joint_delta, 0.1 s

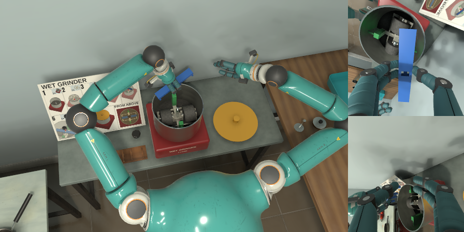R joints 123 102 -65 123 -75 43 -12, 534 -172 396, 63 60 -49, -1 -63 -78, 30, tips 0 -24 145, 12 23 146, -12 23 147. L joints 150 58 -89 89 -57 80 87, 516 23 360, 12 -28 -95, 92 38 1, 22, tips 0 19 144, 12 -20 146, -12 -20 146. Torso joints 356. Base. Camera -155 161 1402, 45 -10 -89, -19 -98 1

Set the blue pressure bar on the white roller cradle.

R497521500508438566558500t500500500i500500500m500500500 L499467498488501544450485t500473487i500524490m500525490 B500500500
